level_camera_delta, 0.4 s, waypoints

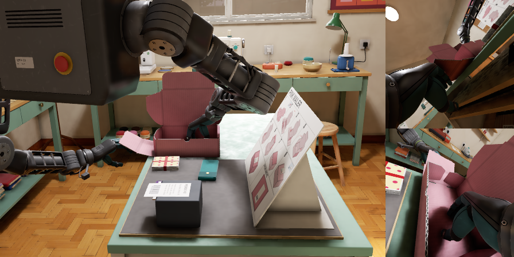R 5 525 1406, 1 100 1, -82 0 58, 40, tips 16 19 124, 20 73 125, 4 76 125, -12 78 122. L -285 562 1409, 56 59 58, -57 78 -24, 47, tips 15 -16 125, 21 -78 125, 4 -77 125, -13 -79 121. Base. Camera 1362, -1 31 95, 100 3 0

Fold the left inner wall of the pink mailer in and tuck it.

R497511495500500501504t499499501i501504501m500501500r500500500 L537446501516501471501t500500500i500501500m500498500r500501500 B500500500
